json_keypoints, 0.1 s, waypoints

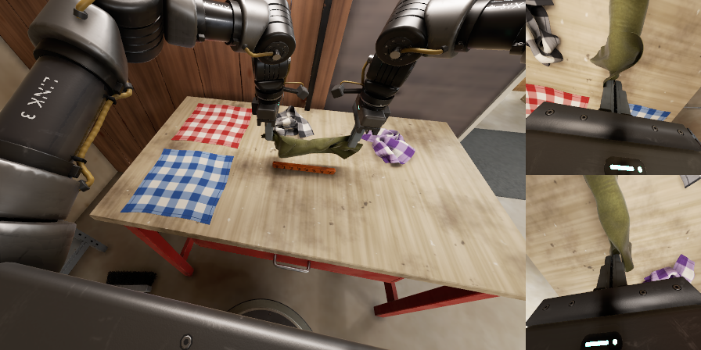R 597 -156 963, 1 3 -100, 100 1 1, 2. L 600 84 950, 2 -2 -100, -100 -1 -2, 2. Base. Camera 126 14 1339, 63 12 -77, 18 -98 0
{"right": {"points": [595.1, -159.4, 1083.1, 585.8, -155.7, 963.1, 607.6, -155.5, 963.4]}, "left": {"points": [598.2, 86.5, 1069.6, 589.1, 83.6, 949.5, 611.0, 83.8, 949.8]}, "base": [0.0, 0.0, 0.000]}

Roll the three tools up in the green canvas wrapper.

{"right": {"points": [599.8, -156.0, 1089.3, 591.0, -153.0, 969.3, 611.0, -152.8, 969.5]}, "left": {"points": [601.7, 87.4, 1066.6, 594.3, 82.4, 946.5, 614.3, 82.5, 946.9]}, "base": [0.1, 0.0, 0.001]}
